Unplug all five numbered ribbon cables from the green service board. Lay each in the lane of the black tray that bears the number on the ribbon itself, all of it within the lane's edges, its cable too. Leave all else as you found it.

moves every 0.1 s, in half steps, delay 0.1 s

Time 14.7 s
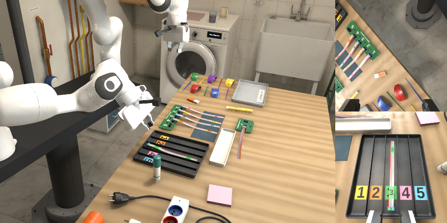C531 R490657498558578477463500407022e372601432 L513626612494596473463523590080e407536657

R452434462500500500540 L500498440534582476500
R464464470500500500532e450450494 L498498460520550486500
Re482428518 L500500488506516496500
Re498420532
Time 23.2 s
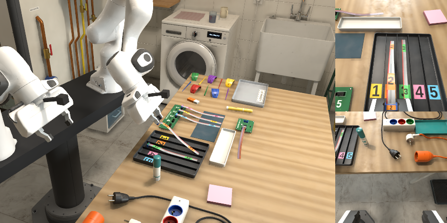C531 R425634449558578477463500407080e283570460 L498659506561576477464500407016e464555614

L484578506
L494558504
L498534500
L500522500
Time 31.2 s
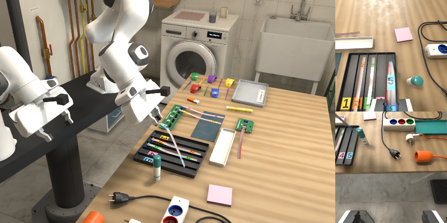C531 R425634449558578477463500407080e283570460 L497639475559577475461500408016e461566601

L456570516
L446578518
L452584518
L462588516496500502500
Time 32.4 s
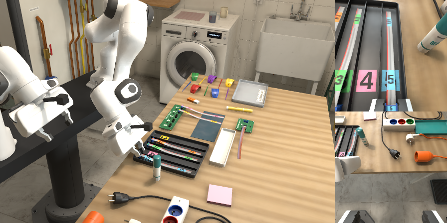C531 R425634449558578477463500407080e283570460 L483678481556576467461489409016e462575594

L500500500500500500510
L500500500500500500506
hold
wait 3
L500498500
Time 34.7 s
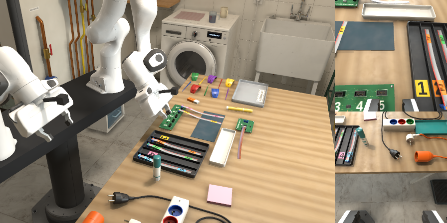C531 R425634449558578477463500407080e283570460 L508667534558576473463495407028e460548624

L547502598504498500500
L547504596504498500500
L539514582504498500500
L531526564504498500500
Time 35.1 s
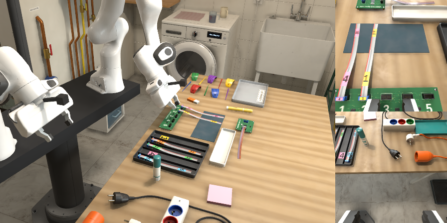C531 R425634449558578477463500407080e283570460 L518667555559577475464498407028e459544632

L518538536
L506542514502498500500
L500536502
L500522500
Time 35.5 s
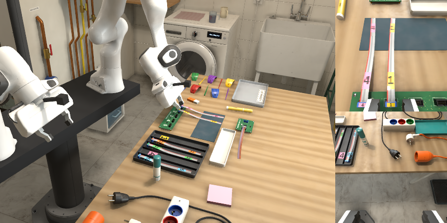C531 R425634449558578477463500407080e283570460 L523674564559577477465499406028e464546632

L500510500
hold
hold
L500500498500500500472
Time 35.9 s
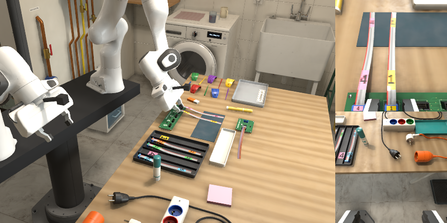C531 R425634449558578477463500407080e283570460 L523677564560577478465500406028e466548630

hold
L500500500
hold
hold
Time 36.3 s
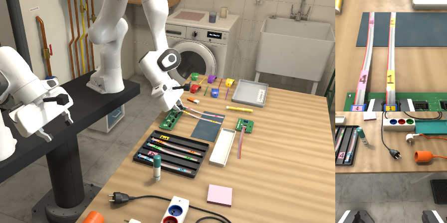C531 R425634449558578477463500407080e283570460 L523677564560577478465500406017e466548630

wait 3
L500488500
L500476500
L502458500
L502442498
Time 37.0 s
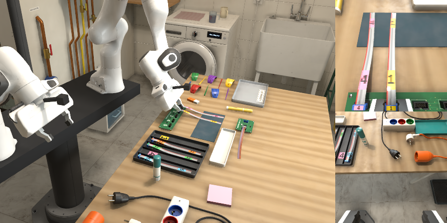C531 R425634449558578477463500407080e283570460 L523676564559577478465500406016e465547631

L506432498
L512418498
L516404494
L518400492
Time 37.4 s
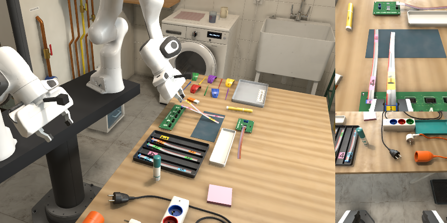C531 R425634449558578477463500407080e283570460 L524660563560577478465500406016e456541637

L518398484
L516404470
L500428442
L483456418
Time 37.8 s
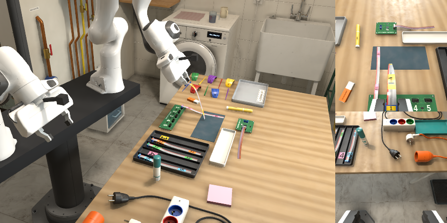C531 R425634449558578477463500407080e283570460 L528639559559578477465500406016e445536643

L471482402
L467500398
L465510396
L465510398
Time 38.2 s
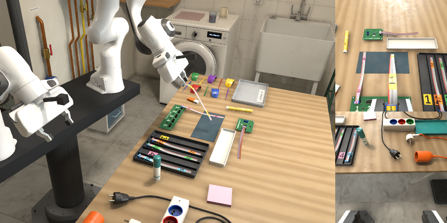C531 R425634449558578477463500407080e283569460 L523633540559577478465500406016e446538638

L465510404
L469512410
L475510426
L480508444
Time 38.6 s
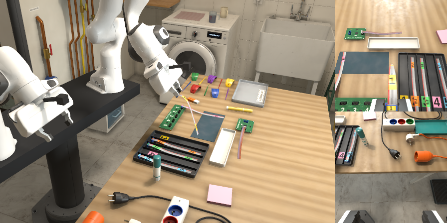C531 R425634449558578477463500407080e283569460 L516635519559578478465500406016e452543627

L486506464
L492506478
hold
L500500498
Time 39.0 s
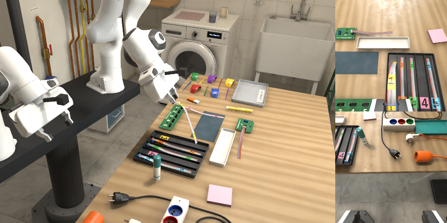C531 R425634449558578477463500407080e283569460 L513636510559577478465500406016e454546622

hold
hold
L500500500
hold
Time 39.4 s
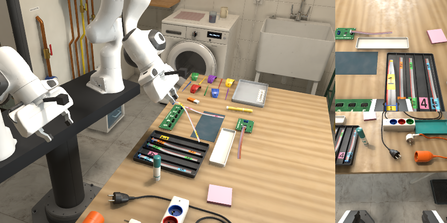C531 R425634449558578477463500407080e283570460 L513636510560577477465500406016e455546622

L498506500
L494524502
L486546506500498500500e514510490
L468566512
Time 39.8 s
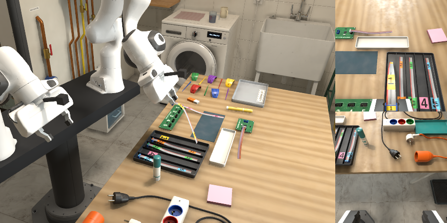C531 R425634449558578477463500407080e283570460 L512638510559577477465500406016e455547621

L452574518
L446578518
L454584518504500500500
L466590514510500498500
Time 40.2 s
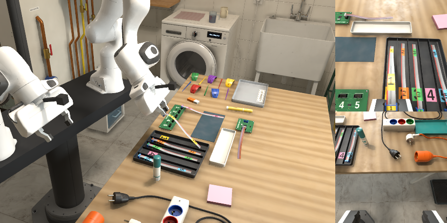C531 R425634449558578477463500407080e283570460 L503654514560577478466499406016e456549618

L474588508514500496500
L486574504512500494500
L492554502508500496500
L496534500
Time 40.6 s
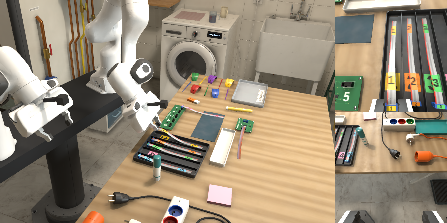C531 R425634449558578477463500407080e283569460 L498673516562577484466508406016e459556610

L498520500502502500500
L502508500
L500502500500500500500
hold
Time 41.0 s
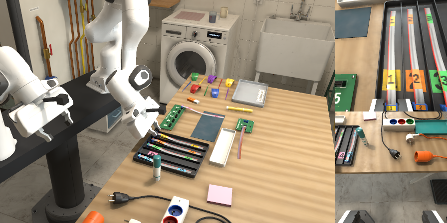C531 R425634449558578477463500407080e283569460 L497678516563577485465511407016e460559607

hold
L500500500500500500510
L500500500500500500506
hold
hold
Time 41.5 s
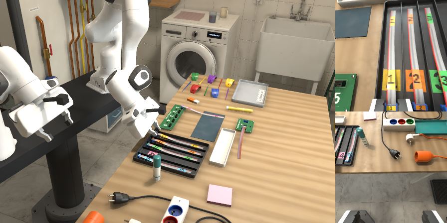C531 R425634449558578477463500407080e283569460 L497678516563577486466511407020e460559607

L500496500
L500482500
L502464504
L508452516498500500500
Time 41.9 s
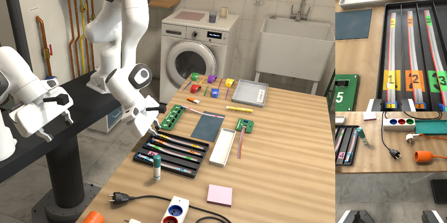C531 R425634449558578477463500407080e283569460 L497675516563577485466510407022e459558608

L518452534496500502506
L530470560
L543492580498500502500
L547504590496500502500
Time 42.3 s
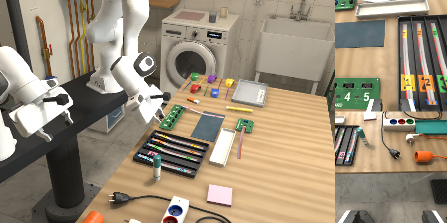C531 R425634449558578477463500407080e283570460 L502667526562577484465508407028e457550616

L547502592496500502500
L545502592498500504500
L547502590498498504500
L549502590498498502500
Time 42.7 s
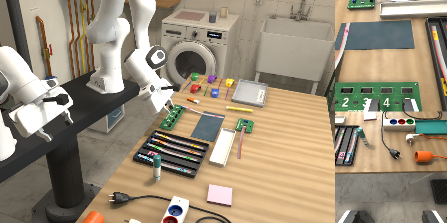C531 R425634449558578477463500407080e283570460 L512667545561577481465505406028e457545625

L547502592498500502500
L545502592498500502500
L545506588496500502500
L537518570
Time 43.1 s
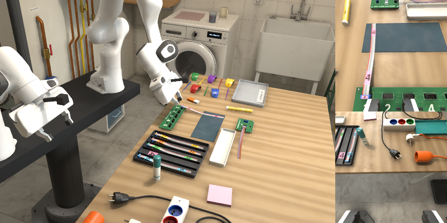C531 R425634449558578477463500407080e283570460 L522667565560577479465502406028e457543633

L524532550500500504500
L512540524500500502500
R500500500 L504540508
L500532500
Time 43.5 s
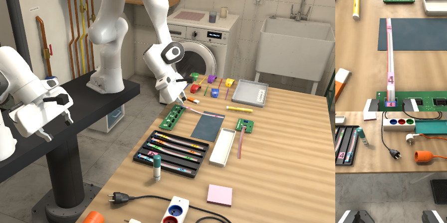C531 R425634449558578477463500407080e283569460 L526674574559577477465500407028e462544634

L500518500
L500508500
hold
hold
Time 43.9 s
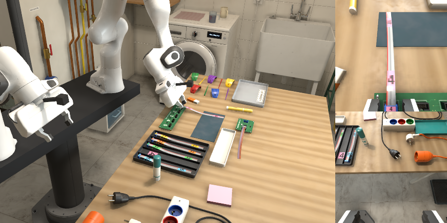C531 R425634449558578477463500407080e283569460 L526677574559577478465500406028e465546633

L500500500500500500472
hold
hold
hold
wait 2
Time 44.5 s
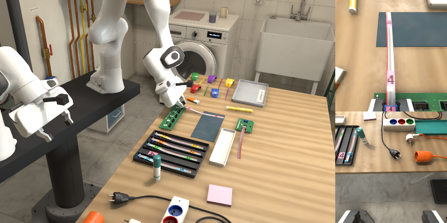C531 R425634449558578477463500407080e283569460 L526677574559577478465500406017e465546633

hold
hold
L498490500
L498478500
L500458500
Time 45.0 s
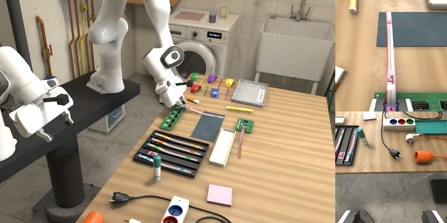C531 R425634449558578477463500407080e283569460 L526677574559578478465500406017e465546633

L504436498
L506420498
L510416498
L516402494
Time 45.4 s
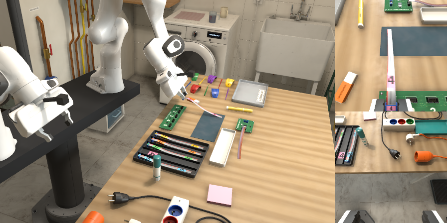C531 R425634449558578477463500407080e283569460 L527663573559578478465500406016e458542637

L520394490
L516396480
L510402464498502500500
L493430436
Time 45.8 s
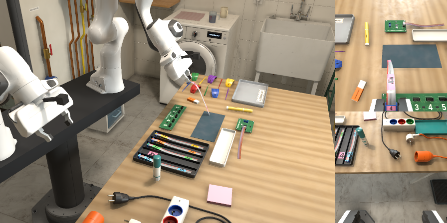C531 R424634449558578477463500407080e283569460 L531640570558578478464500407016e445536645

L477462412
L467488396
L463500394500502498500
L461504394
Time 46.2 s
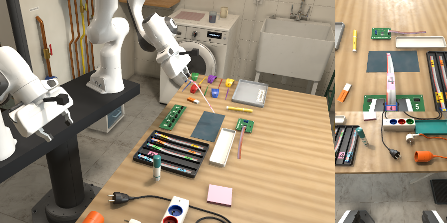C531 R425634449558578477463500407080e283569460 L526633551558578477464500407016e443536643

L461506394500504500500
L461506394
L463506394
L461506394498502498500
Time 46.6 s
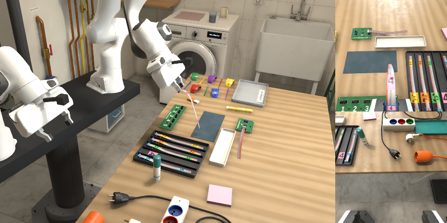C531 R425634449558578477463500407080e283569460 L518634528558578477463500407016e448539633

L461508394
L461508394
L463506394
L465506400500504500500
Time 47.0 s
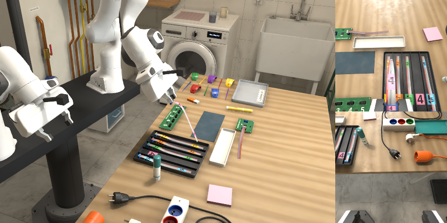C531 R425634449558578477463500407080e283569460 L510635505558578476462500407016e453546621

L467506410
L473506426498502498500
L478506442
L488506462
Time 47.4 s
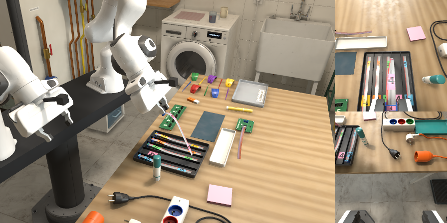C531 R425634449558578477463500407080e283569460 L503636487558578476461500408016e455555609

L494504478
L498502492
hold
hold
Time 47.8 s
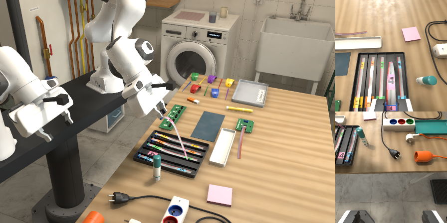C531 R424634449558578477463500407080e283569460 L502636483558578475460500408016e455558605

hold
hold
L500500500
hold
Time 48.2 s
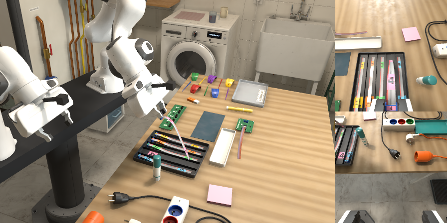C531 R425634449558578477463500407080e283569460 L502636483558578475460500408016e455558606

hold
L496522502
L488548504
L468568512500502500500
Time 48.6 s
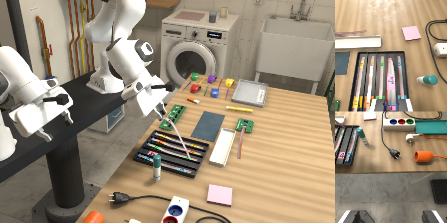C531 R425634449558578477463500407080e283569460 L501639484558578475461500408016e455558605

L452574518
L446578520
L454586518
L466590516
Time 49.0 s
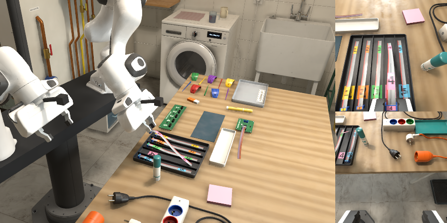C531 R425634449558578477463500407080e283569460 L491656487558577474460500408016e454560603

L474590510
L486578506
L494558502
L498536502
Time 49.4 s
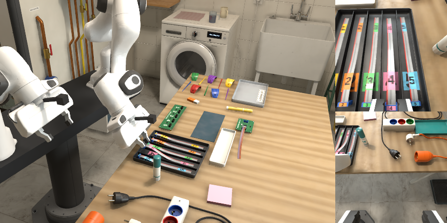C531 R425634449558578477463500407080e283569460 L487674489558578475460500408016e454566597

L498522500
L500510500
hold
hold
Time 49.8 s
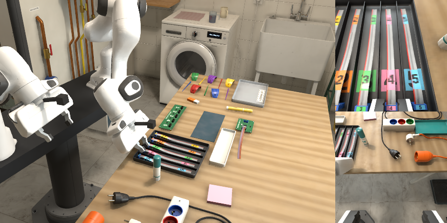C531 R425634449558578477463500407080e283569460 L486678489558578475460500408016e454569595

L500500500500500500510
L500500500500500500506
hold
hold
L500496500
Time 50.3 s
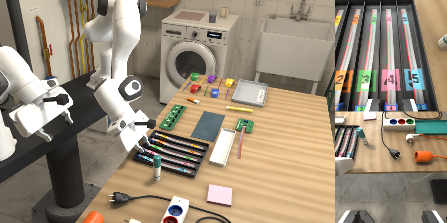C531 R425634449558578477463500407080e283569460 L486678489558578475460500408022e454569595

L500480500
L500460500500498500500
L498436500
L494418502500498498540
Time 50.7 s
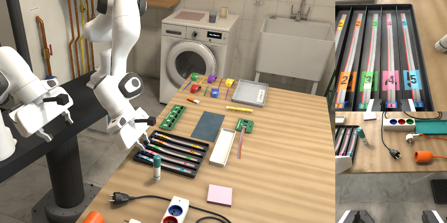C531 R425634449558578477463500407080e283569460 L486674489558578475460500408022e454567596

L492402504500498498540
L488400504500498498540
L490414504500496500540
L492434504500496500537
